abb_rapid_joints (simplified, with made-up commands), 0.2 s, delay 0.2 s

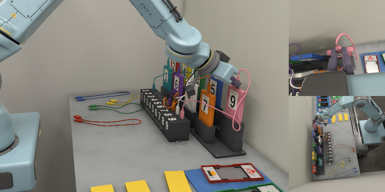R joints -15 39 -26 106 -29 -27 51, 718 -34 1002, 83 -1 -56, -1 -100 0, 11. Torso joints 522. Base. Camera 254 -732 1212, 27 91 -31, 96 -27 3
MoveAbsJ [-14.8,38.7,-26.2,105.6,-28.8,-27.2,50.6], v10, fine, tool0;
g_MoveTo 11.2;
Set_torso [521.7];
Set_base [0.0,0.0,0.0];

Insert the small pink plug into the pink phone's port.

MoveAbsJ [-13.3,38.1,-24.1,105.0,-32.3,-24.3,51.6], v50, fine, tool0;
g_MoveTo 0.0;
Set_torso [520.3];
